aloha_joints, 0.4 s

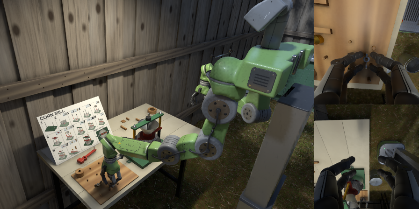R joints 30 -14 89 33 128 147 -87, 457 -377 252, 0 14 -99, -100 -1 0, 53, tips 18 -35 146, 18 35 146, -18 35 146, -18 -35 146. L joints 20 2 44 37 30 -100 16, 505 350 28, 0 1 -100, -100 -9 0, 15, tips 19 16 147, 18 -16 146, -18 -15 146, -18 15 146. Torso joints 812. Base. Camera -178 856 932, 56 -69 -46, -75 -66 7
[0.342, 0.032, 0.775, 0.644, 0.531, -1.747, 0.284, 0.12, 0.019, 0.016, 0.147, 0.018, -0.016, 0.146, -0.018, -0.015, 0.146, -0.018, 0.015, 0.146, 0.517, -0.241, 1.553, 0.583, 2.234, 2.570, -1.525, 0.42, 0.018, -0.035, 0.146, 0.018, 0.035, 0.146, -0.018, 0.035, 0.146, -0.018, -0.035, 0.146, 0.812, 0.000, 0.000, 0.000]

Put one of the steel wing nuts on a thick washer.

[0.343, 0.035, 0.770, 0.642, 0.532, -1.741, 0.280, 0.04, 0.019, 0.011, 0.147, 0.018, -0.010, 0.146, -0.018, -0.010, 0.146, -0.018, 0.012, 0.147, 0.516, -0.237, 1.552, 0.581, 2.234, 2.570, -1.523, 0.43, 0.018, -0.035, 0.147, 0.018, 0.035, 0.146, -0.018, 0.035, 0.146, -0.018, -0.035, 0.146, 0.811, 0.000, 0.000, 0.000]
